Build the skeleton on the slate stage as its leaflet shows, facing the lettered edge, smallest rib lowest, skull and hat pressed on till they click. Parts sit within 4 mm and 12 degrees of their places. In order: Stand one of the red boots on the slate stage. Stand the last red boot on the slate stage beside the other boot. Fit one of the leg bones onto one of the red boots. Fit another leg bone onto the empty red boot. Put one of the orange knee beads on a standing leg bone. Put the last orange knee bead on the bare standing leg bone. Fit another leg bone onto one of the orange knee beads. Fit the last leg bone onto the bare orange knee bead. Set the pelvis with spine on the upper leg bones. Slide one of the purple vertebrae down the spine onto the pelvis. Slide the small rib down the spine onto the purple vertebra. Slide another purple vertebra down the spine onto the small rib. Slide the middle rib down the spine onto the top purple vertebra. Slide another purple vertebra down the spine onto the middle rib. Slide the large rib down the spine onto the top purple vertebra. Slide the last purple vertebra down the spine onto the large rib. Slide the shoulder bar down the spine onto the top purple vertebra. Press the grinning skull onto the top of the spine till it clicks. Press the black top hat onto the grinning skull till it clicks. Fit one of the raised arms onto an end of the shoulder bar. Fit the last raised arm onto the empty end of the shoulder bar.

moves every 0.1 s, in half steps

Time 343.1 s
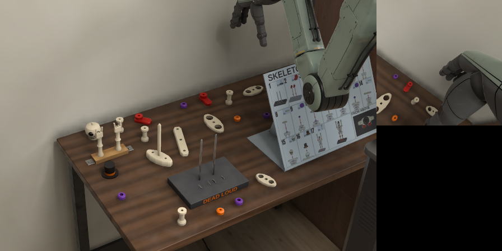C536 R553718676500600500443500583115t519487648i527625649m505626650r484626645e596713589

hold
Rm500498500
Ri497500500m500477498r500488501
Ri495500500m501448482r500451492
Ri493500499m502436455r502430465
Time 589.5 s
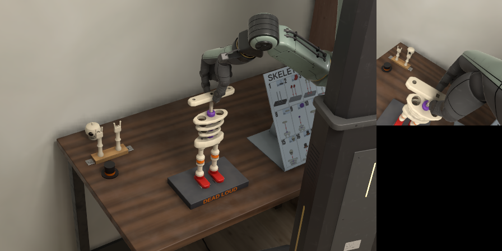C536 R523721594491599494447500585009t520538648i520579650m508554576r486552568e615708607

R500504497
R500506497
R501508498
R502508501
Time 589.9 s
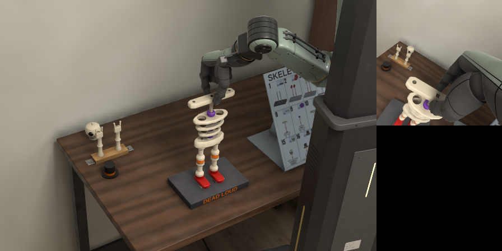C536 R523722594491599495447500585009t520538648i520579650m508554576r486552568e615708607

R500508500
R500508500
R500508500502500501500
R500508500
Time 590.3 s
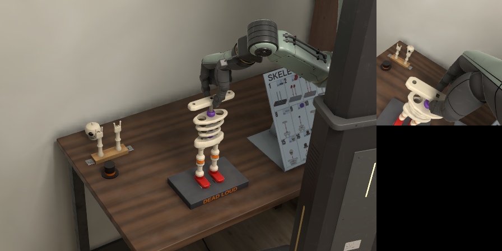C536 R523724594491599495447499585009t520538648i520579650m508554576r486552568e616708608

R500508500
R500506500
hold
hold
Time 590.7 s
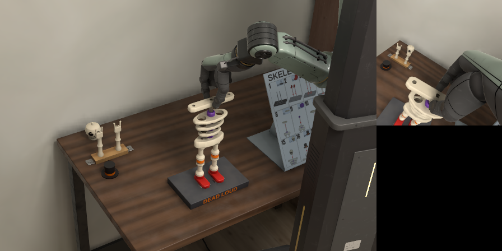C536 R523725594491599496447499585009t520538648i520579650m508554576r486552568e616708608

R500512500
R500524500
R502524501
R502518501
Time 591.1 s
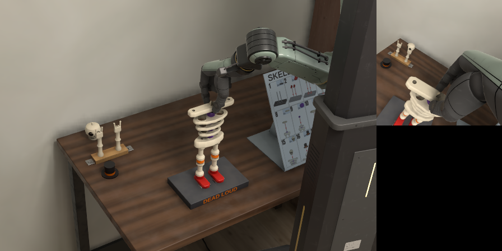C536 R523730594491600496447499585009t520538648i520579650m508554576r486552568e618707609

hold
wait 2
R500500500
Rt500503499i500497499
R500502500t499500500i500499500
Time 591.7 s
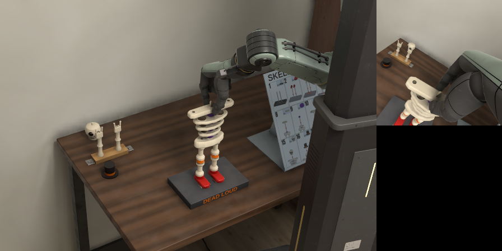C536 R523730594491599495447499585009t520538648i520579650m508554576r486552568e619707609

Rt500499500i500501500
R500502500
Rt501499500i500501500
Ri500501500
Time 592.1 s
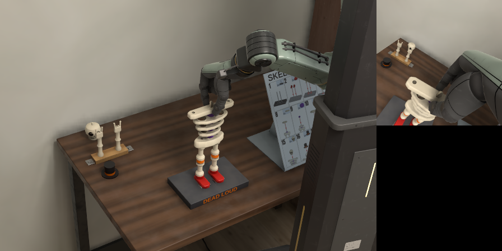C536 R523731594491599495447499585012t519536648i520580650m508554576r486552568e619707609

R503490502t500495500i499505500m500500501r500500501
R511474505t500489500i499509500m500499506r500498505
R511464508t500486500i500512500m500500507r500499506
R509464509t500486500i500512500m500500507r500499506
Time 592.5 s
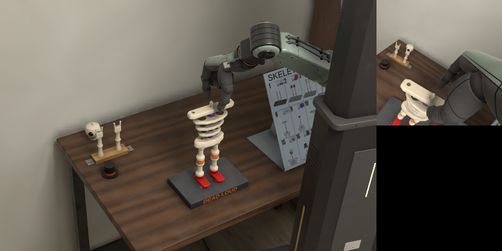C536 R525725595491599495447499585029t520524649i520591650m508553582r486551573e619707609

R492466514501496498500t500490500i500509500m499500507r501499506
R470464525501492498500t500494500i500504500m499499506r501498505
R445468534501492498500t500497500r500498504
R424478543503490500500i500499500m500500502r500499502
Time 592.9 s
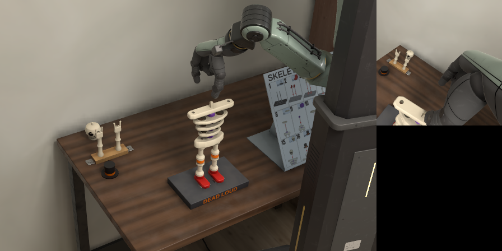C536 R517718602492600495443499582040t520516649i520597650m507552589r486548579e613709604

R411494547503488500500
R409512547503490500500
R410528546503490500500
R414540544504490501500
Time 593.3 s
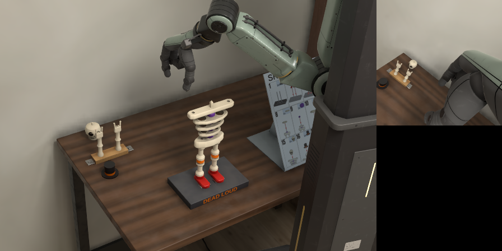C536 R497722612495600496436500576040t520516649i520597650m508552589r487548579e598709599

R418548544504492501500
R421554544502494501500
R422558542502494501500
R423562541503494500500
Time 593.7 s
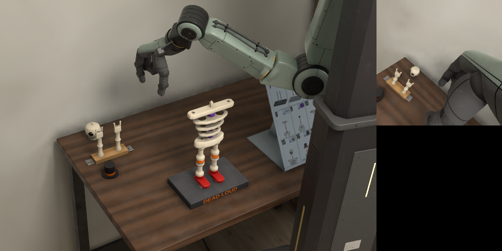C536 R479734622496600497432500573040t520516649i520596650m508552589r487548579e587709600

R426564540503494500500
R428564541502494501500
R428564541502494501500
R427564543503494500500
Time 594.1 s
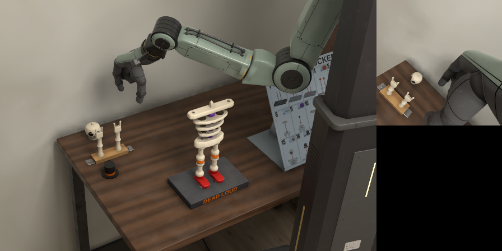C536 R465746630498600497429500570040t520516649i520596650m508552589r487548579e574706603

R428562544503494500500
R429560543502494501500
R435556539502492501500
R444550533502492501500
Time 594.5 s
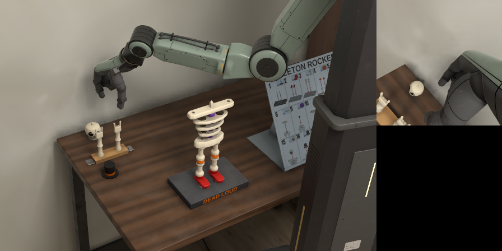C536 R448760641500600499424501565040t520516649i520596650m508552589r487548579e560701607

R456540527503496502500
R470526518503496502500
R481516509
hold
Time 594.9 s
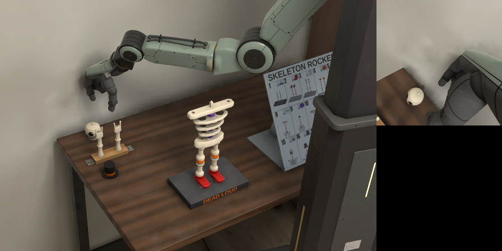C536 R442765645500600500423500564040t520516649i520596650m508552589r487548579e552697610

hold
hold
R500500500500500500500
R500506500
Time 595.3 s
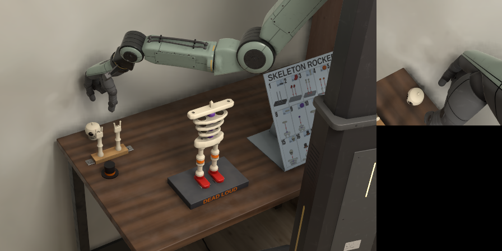C536 R442765645500600500423500564040t520516649i520596650m508552589r487548579e552697610

R500518500e500516500
R500532500e500534500
R500542500e500542500
R500544500e500540500
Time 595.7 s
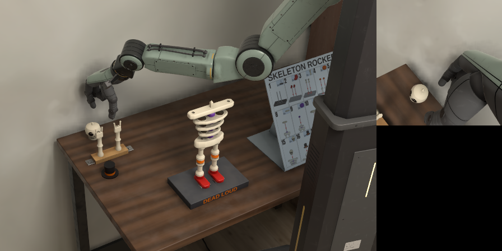C536 R442773645500600500423500564040t520516649i520596650m508552589r487548579e551702610

R500538500e500540500
R500524500e500534500
hold
hold
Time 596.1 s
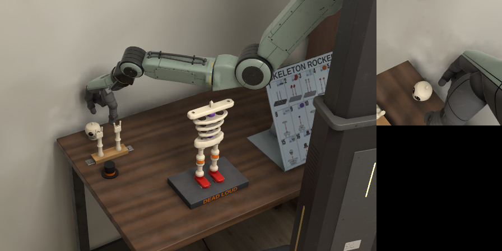C536 R442777645500600500423500564040t520516649i520596650m508552589r487548579e552709610

hold
hold
hold
R484510498500502500500
R468524499500504500500
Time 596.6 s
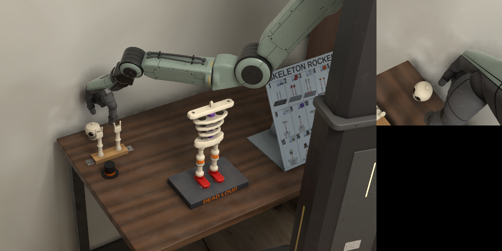C536 R442778645500600500423500564040t520516649i520596650m508552589r487548579e550708610

R464534499500506500500
R470542498
R482540497
R494532498
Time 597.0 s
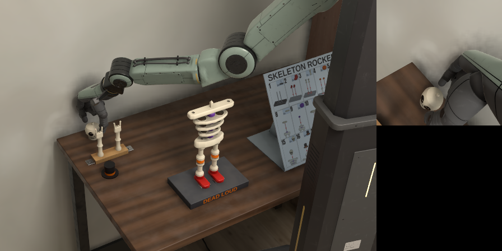C536 R434787645501600500425501566040t520516649i520596650m508552589r487548579e540701612

R498518499
hold
hold
hold
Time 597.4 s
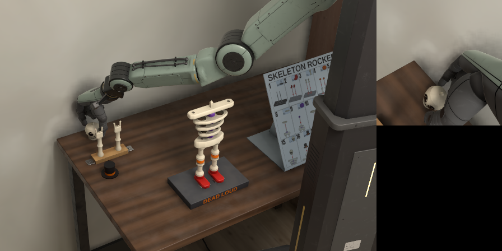C536 R434789644500600500425500566040t520516649i520596650m508552589r487548579e538700612

R502502501t500504500i500497500
R500504503t500505500i500495500
R499504502t500505500i500495500
Rt500504500i500495500
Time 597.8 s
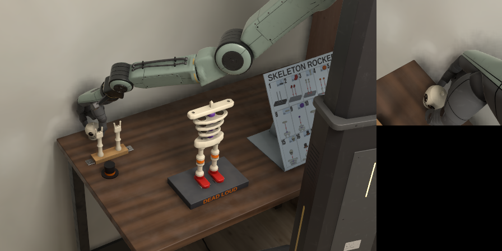C536 R434790645500600500425500566033t520520649i520592650m508552589r487548579e537700612

Rt500504500i500496500
Ri500495500
Rt500504500i500496500
Rt500502500i500498500
Rt501507499i501493499m500500498r500500498
Rt501513498i501487498m500500496r500500496
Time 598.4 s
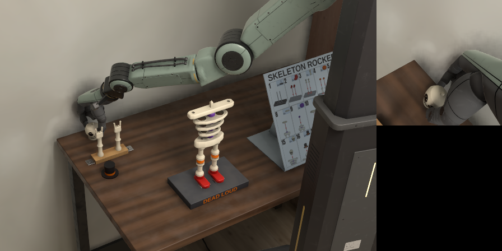C536 R434790645500600500425500566028t520523649i520588650m508552588r487548578e537700612

Rt501515497i502486497
Rt501516497i502484497m500500496r500500496
R500496500m500500496r500500497
R500482500m500500496r500500497
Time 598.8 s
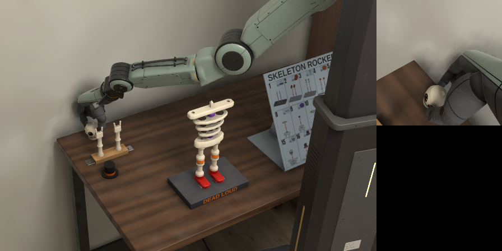C536 R434789645500600500425500566026t520524648i520587650m508553583r487548573e538700612

R503468500m500500496r500501497
R514458501
R529450501500500497500m500500496r500501497
R538444503496498495500
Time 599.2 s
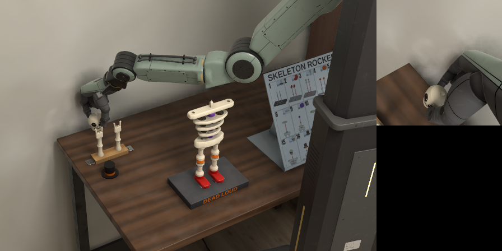C536 R438779645501600500425501566026t520524648i520587650m508553578r487550570e545705611

R545438503495496496500m500501497r500501497
R549436501497496498500
R550432499500496497500
R553430499501494498500r500501499
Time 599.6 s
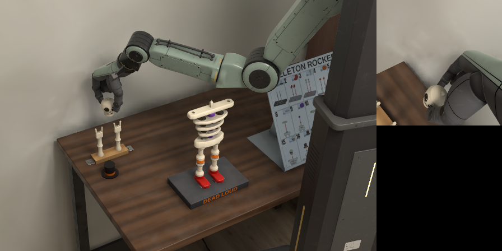C536 R449764645501600498423502563027t520524648i520587650m508554576r487550568e556711610

R555432496502494501500
R552436493502494501500
R541448495502496501500
R528466498
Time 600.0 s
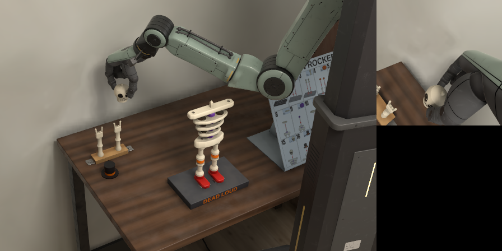C536 R459752644499600500420499561027t520524648i520587650m508554576r487551567e566716608

R514484501500498497500
hold
hold
hold
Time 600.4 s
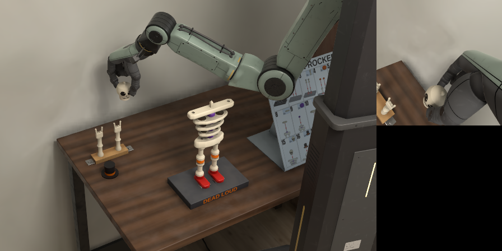C536 R460751644500600500420500560027t520524648i520587650m508554576r487551567e567716608

R500498500
B494500500
B484500500
B472500500
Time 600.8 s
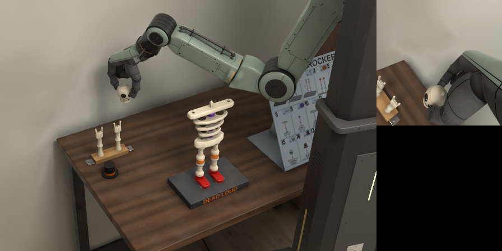C536 R461751640500600499420501560027t520524648i520587650m508554576r487551567e568716605

B461500499
B453500499
B448500500
B446500500
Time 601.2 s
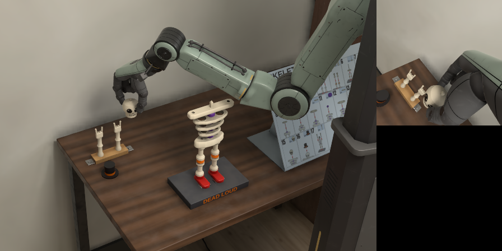C536 R467750619500600500420500560027t520524648i520587650m508554576r487551567e574716586

B447500500
B451500500
B458500500
B468500500
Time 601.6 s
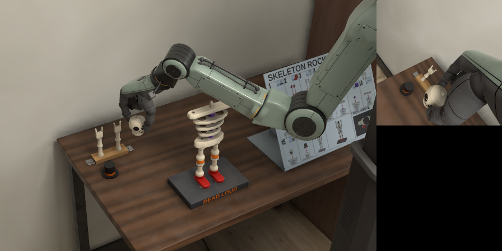C536 R473750601500600500420500560027t520524648i520587650m508554576r487551567e580716566

B480500500
B492500500
hold
hold
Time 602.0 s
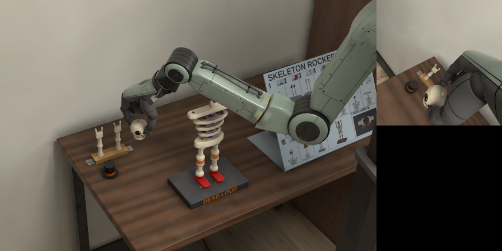C536 R474750596500600500420500560027t520524648i520587650m508554576r487551567e582716560

hold
hold
R516480499500498500500
R530460502500496500500
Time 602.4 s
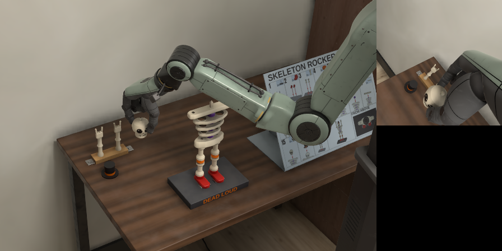C536 R477747596500600500419500559027t520524648i520587650m508554576r487551567e582716561

R543440509500494500500
R553426512500492500500
R560420509501492498500
R560420506501490498500
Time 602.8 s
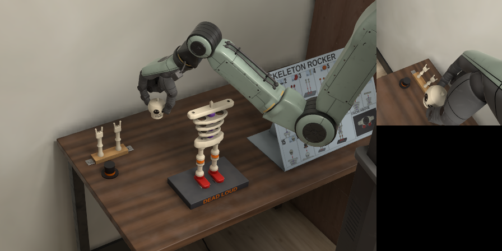C536 R487734598499600501417499555027t520524648i520587650m508554576r487551567e587717561

R562422503500490497500
R567426500500492497500
R576434494500492497500
R581446487498494499500
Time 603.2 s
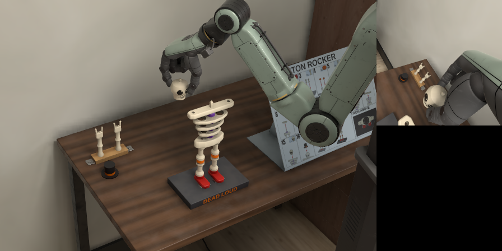C536 R501718598499600501413499549027t520524648i520587650m508554576r487551567e590718562

R583462484498496499500
R582478483498496496500
R569492486
R553504489
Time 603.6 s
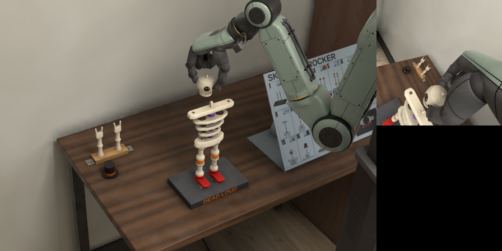C536 R520712594499600501412499547027t520524648i520587650m508554576r487551567e598720560

R530514492498498499500
R512518497
R504512501
hold
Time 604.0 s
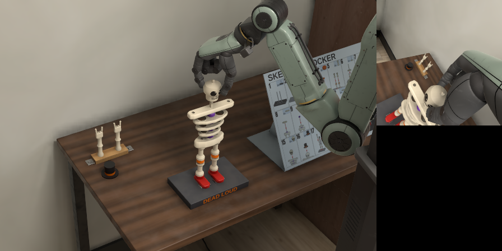C536 R523715594500600500411500546027t520524648i520587650m508554576r487551567e604721557

hold
hold
R500500500t501523495i503477495r500500501
R499504502500496500500t501530493i504470492
R499506502500494500500t501530492
